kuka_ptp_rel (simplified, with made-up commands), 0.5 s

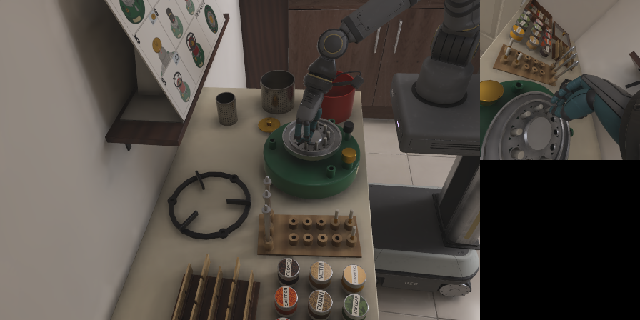R joints -64 19 -36 104 52 36 -64, 430 310 142, 0 0 -100, 50 87 0, 6, tips 13 30 104, 20 46 105, 5 51 105. Torso joints 498. Base. Camera 427 1001 775, 17 -68 -71, -98 -16 -9

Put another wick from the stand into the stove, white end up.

PTP_REL {A1 -12.68, A2 9.05, A3 0.67, A4 -9.46, A5 -5.46, A6 -4.42, A7 19.97}
GRIP(24.4)
SET_thumb({thumb_x -0.1, thumb_y -5.6, thumb_z 0.0})
SET_index({index_x 0.0, index_y 8.4, index_z 0.0})
SET_middle({middle_x 0.0, middle_y 5.3, middle_z 0.0})
